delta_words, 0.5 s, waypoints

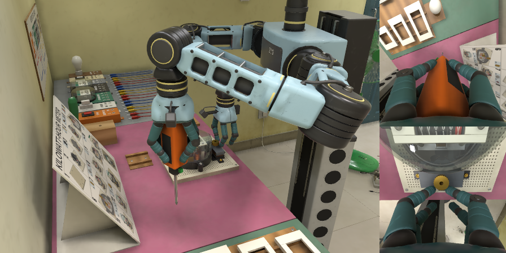R 113 548 987, 0 100 0, -35 0 94, 16, tips 19 -20 131, 19 12 129, -19 20 131, -19 -20 131. L -36 352 582, 0 100 0, -100 0 0, 19, tips 19 17 130, 19 -18 130, -19 -17 130, -19 17 130. Base. Camera 612, -1 45 89, 100 1 0

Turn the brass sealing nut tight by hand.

R left 24 up 1 away 6 tipaway 0 open 6t500502499i500507502m500500500r500500500 L right 1 up 2 tipaway 0 close 15t498473486i503543467m503542469r503457468 B500500500
